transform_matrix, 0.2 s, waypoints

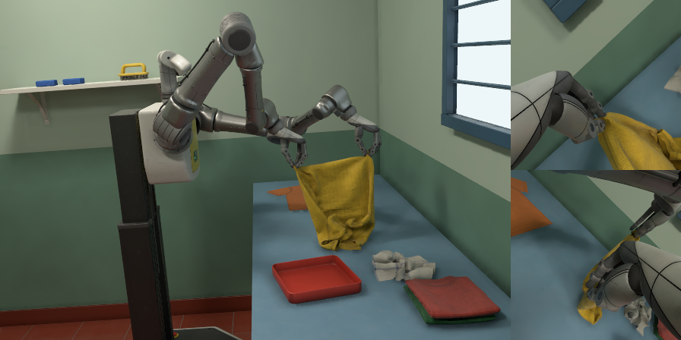R 496 -94 1088, -1 0 -100, 98 22 -1, 0, tips 18 47 132, 26 61 136, 7 59 134, -12 55 131. L 766 -107 1112, 0 0 -100, -98 19 0, 0, tips 18 -45 133, 25 -60 135, 6 -60 135, -11 -55 131. Base. Camera 363 -1894 1482, -1 98 -22, 100 -1 -7
right matrix: -0.221 0.975 -0.005 0.496 0.975 0.221 -0.001 -0.094 0.000 -0.006 -1.000 1.088; gripper: 0.000; thumb: 0.018 0.047 0.132; index: 0.026 0.061 0.136; middle: 0.007 0.059 0.134; ring: -0.012 0.055 0.131
left matrix: -0.192 -0.981 0.001 0.766 -0.981 0.192 0.002 -0.107 -0.002 -0.001 -1.000 1.112; gripper: 0.000; thumb: 0.018 -0.045 0.133; index: 0.025 -0.060 0.135; middle: 0.006 -0.060 0.135; ring: -0.011 -0.055 0.131
base: 0.000 0.000 0.000

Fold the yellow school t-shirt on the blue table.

right matrix: -0.221 0.975 -0.005 0.496 0.975 0.221 -0.002 -0.092 -0.001 -0.006 -1.000 1.088; thumb: 0.018 0.057 0.128; index: 0.023 0.050 0.132; middle: 0.007 0.058 0.134
left matrix: -0.190 -0.982 -0.006 0.766 -0.982 0.190 0.007 -0.104 -0.005 0.007 -1.000 1.112; thumb: 0.019 -0.056 0.128; index: 0.023 -0.050 0.131; middle: 0.006 -0.056 0.133
base: 0.015 -0.051 0.000
